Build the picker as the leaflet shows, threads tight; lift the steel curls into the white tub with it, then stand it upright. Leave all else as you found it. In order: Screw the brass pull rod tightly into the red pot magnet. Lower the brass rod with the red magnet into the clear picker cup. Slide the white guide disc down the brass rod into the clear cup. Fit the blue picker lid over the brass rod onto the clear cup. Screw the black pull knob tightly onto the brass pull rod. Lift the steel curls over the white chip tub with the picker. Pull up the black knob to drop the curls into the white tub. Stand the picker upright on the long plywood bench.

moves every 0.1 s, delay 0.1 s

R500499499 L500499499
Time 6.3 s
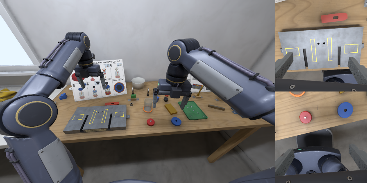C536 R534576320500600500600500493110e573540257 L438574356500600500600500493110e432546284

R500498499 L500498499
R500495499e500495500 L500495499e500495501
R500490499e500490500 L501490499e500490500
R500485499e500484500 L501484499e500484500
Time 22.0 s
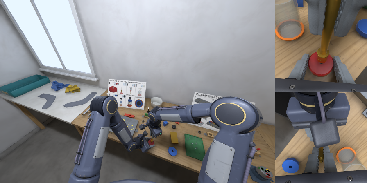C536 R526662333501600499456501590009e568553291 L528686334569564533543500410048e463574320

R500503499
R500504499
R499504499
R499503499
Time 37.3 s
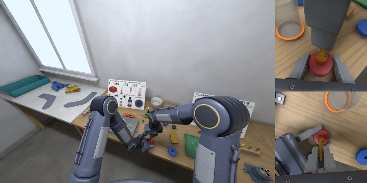C536 R526665333500600499600499491009e550548286 L528686334569564533543500410048e463574320

R500500499500560500500
R500500498500561500500e474498492
R499500498500561500500
R499500499500560499500
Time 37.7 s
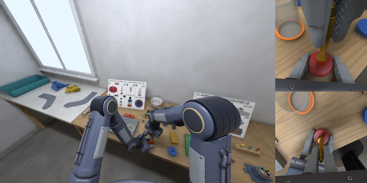C536 R526665333500600500558500419009e540547283 L528686334569564533543500410048e463574320

R500500499500561499500
R500500499500560499500
R500500498500559500500
R500500498500561499500
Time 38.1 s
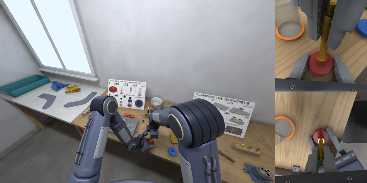C536 R526665333500600500476500403009e530548281 L528686334569564533543500410048e463574320

R500500498500561499500
R500500498500560499500
R500500498500559500500
R500500498500556500500
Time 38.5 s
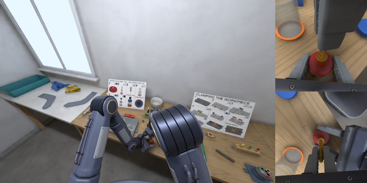C536 R526665333500600500410500455009e518551277 L528686334569564533543500410048e463574320

R500500499499536500500
hold
hold
R500500498500500500500
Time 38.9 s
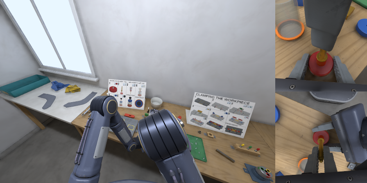C536 R526665333500600500401500486009e513553277 L528686334569565533543500410048e463574320

hold
hold
R500500499499500500510
hold
R500500499500500500500
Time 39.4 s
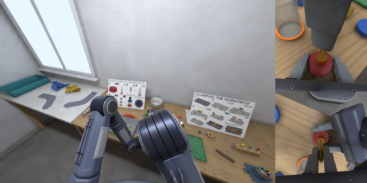C536 R526665333500600500401500486009e513553277 L528686334569564533543500410048e463574320

hold
hold
R500499499
R500499499500496500500
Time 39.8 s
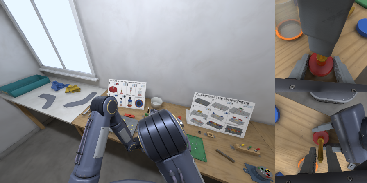C536 R526665333500600500401500486019e513553277 L528686334569565533543500410048e464574320

R500499499500476500500
R501499499500454500500
R501499499500442500500
R500499499500440500500
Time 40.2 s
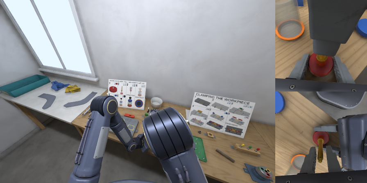C536 R526665333501600500416500446019e521550278 L528686334569565533543500410048e463574320

R499500499499440500500
R500500500500441500500
R500499500500439501500
R500499499500439501500
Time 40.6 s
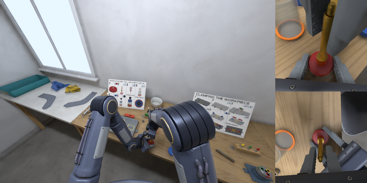C536 R526665333501600500487500401019e532548281 L528686334569565533543500410048e463574320

R500499499500440500500
R500499499500440500500
R500499499499440500500
R500500499499439500500
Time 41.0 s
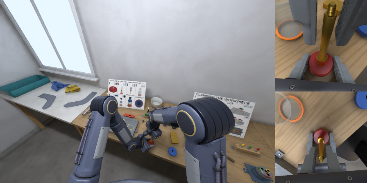C536 R526665333500600500567500425019e542547284 L528686334569565533543500410048e463574320

R500500499500440500500
R500499499500439500500
R500499499500439500500
R500499499500441500500
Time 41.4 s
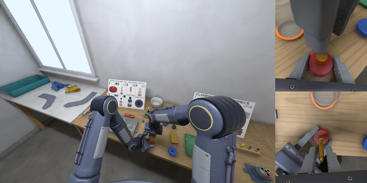C536 R525665333501600499600499503019e551549287 L528686334569565533543500410048e463574320

R500500499500441500500
R500500499500440500500
R500500499500439500500
R500499499500439500500
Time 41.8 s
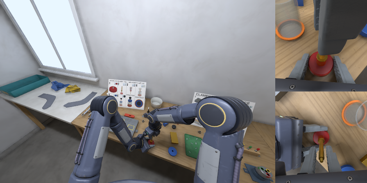C536 R526665333500600500564500577019e559551289 L528686334569565533543500410048e463574320

R500499499499440500500
R500499499500440500500
R500500499500439500500
R500500498500443500481
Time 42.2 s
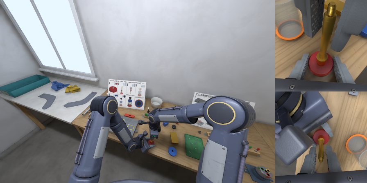C536 R526665333500600500484500599019e566553292 L528686334569564533543500410048e463574320

R499500499500463500500
R500500499500485500500
R500499499500497500500
hold
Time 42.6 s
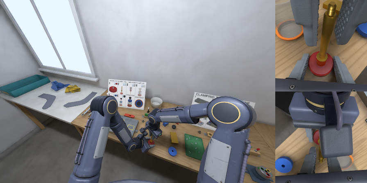C536 R526665333500600500443501582013e569555293 L528686334569564533543500410048e463574320

R499499499
hold
hold
R499499499500524500500
R499499499500548500500
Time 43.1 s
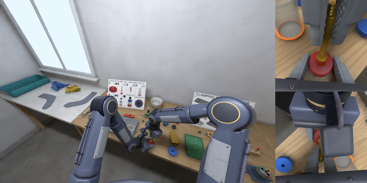C536 R525665333501600500452501588009e568554293 L527686334569564533543500410048e463574320

R499499499500560500500
R500499499500561500500
R500499499500561500500
R500499499500560500500
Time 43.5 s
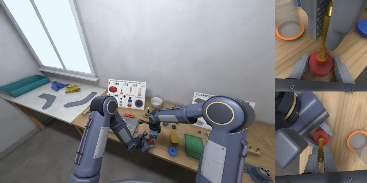C536 R526665333500600499536500593009e561551290 L528686334569564533543500410048e463574320

R499499499500560500500
R499499498500560500500
R499499498500561500500
R499499498500562500500
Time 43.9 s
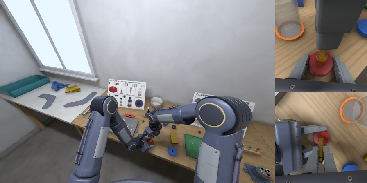C536 R526665333500600500594500535009e554549288 L528686334569564533543500410048e463574320

R500499499500562500500
R500499499500560500500
R500499498500561500500
R499499498500560500500
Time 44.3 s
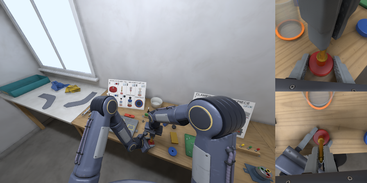C536 R526665333500600500586500450009e545548285 L528686334569564533543500410048e463574320

R499499498500559500500
R499499499500560500500
R500499499500561500500
R500499499500560500500
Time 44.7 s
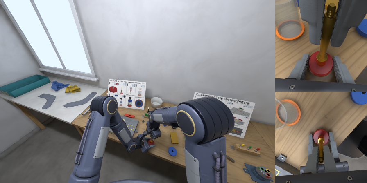C536 R526665333500600500518500402009e536548282 L528686334569564533543500410048e463574320

R500499499500559500500
R500499498500560499500
R500499498500560499500
R500499498500561499500
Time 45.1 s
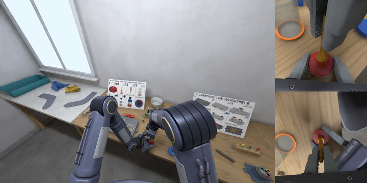C536 R526665333500600500438500422009e525549279 L528686334569564533543500410048e463574320

R500500499500561500500
R500499499500557500500
R500499499500537500500
hold
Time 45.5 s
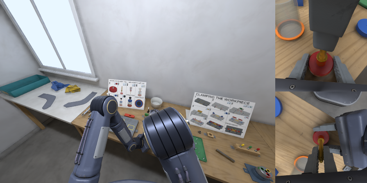C536 R526665333500600500401500484009e515553277 L528686334569564533543500410048e463574320

R500499499499502500500
hold
hold
R500499498500500500510
hold
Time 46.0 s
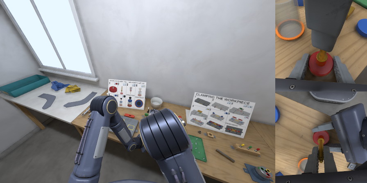C536 R526665333500600500401500486009e514553277 L528686334569565533543500410048e463574320

hold
hold
R500500499500496500500
R500500499500476500500
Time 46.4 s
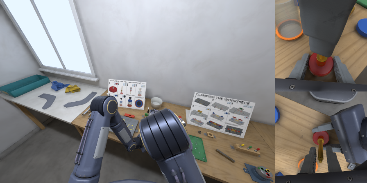C536 R526665333500600500401500486019e515553277 L528686334569565533543500410048e464574320

R501500499500454500500
R501499500500442500500
R500499500500439500500
R500499499500439500500
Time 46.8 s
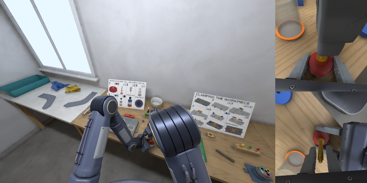C536 R526665333501600500429500429019e524549279 L528686334569565533543500410048e463574320

R500499499500440500500
R500499499499440500500
R500499500499439500500
R500499499500439500500
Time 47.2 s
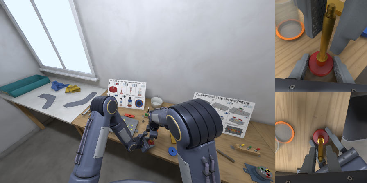C536 R525665333501600499508499400019e535548282 L528686334569565533543500410048e463574320

R500499499500440501500
R500500499500439501500
R500500499500439500500
R500499499500440500500
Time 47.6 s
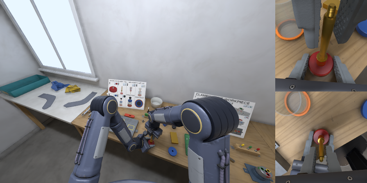C536 R525665333500600500581500441019e545548285 L528686334569565533543500410048e463574320

R500499498500440500500
R500499499500439500500
R500500499500440500500
R500500499500441500500
